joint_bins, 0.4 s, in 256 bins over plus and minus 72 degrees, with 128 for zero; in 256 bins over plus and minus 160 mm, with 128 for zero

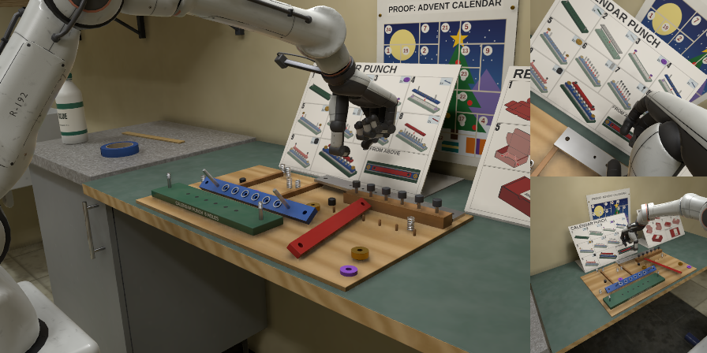R joints 10 28 78 2 42 -28, 798 -72 956, 3 3 -100, 100 1 3, 28, tips 24 32 155, 23 101 156, 9 62 105, -14 57 94, -30 55 85. Torso joints 407. Base. Camera -57 -750 1229, 63 72 -28, 74 -67 -5

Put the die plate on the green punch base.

128 128 127 127 129 128 53 128 128 128 128 128 128 128 128 128 128 128 128 128 128 128 110 128 128 128
